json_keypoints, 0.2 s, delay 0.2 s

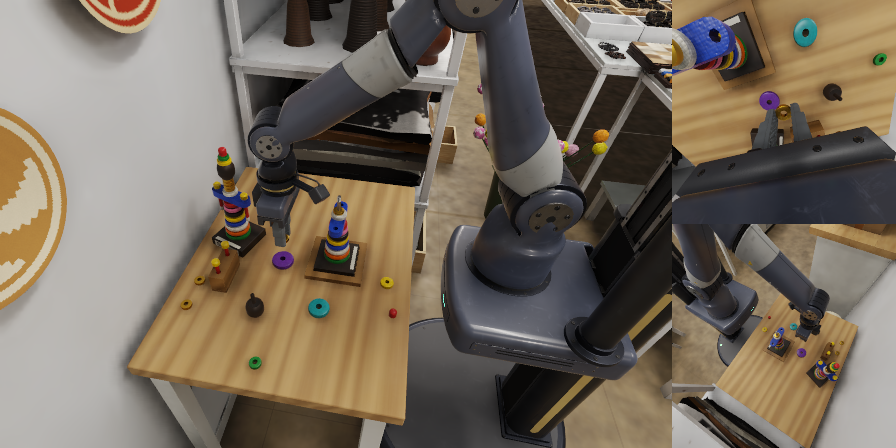R 505 56 132, 0 0 -100, 0 100 0, 21. Base. Camera 310 577 677, 12 -72 -68, -98 -19 2
{"arm": {"points": [504.7, 56.0, 252.2, 505.4, 35.5, 132.2, 505.2, 76.9, 132.3]}, "base": [0.0, 0.0, 0.000]}

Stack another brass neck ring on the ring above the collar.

{"arm": {"points": [451.8, 18.1, 316.7, 451.8, 2.0, 196.7, 451.6, 33.8, 196.7]}, "base": [-0.2, 0.0, 0.000]}
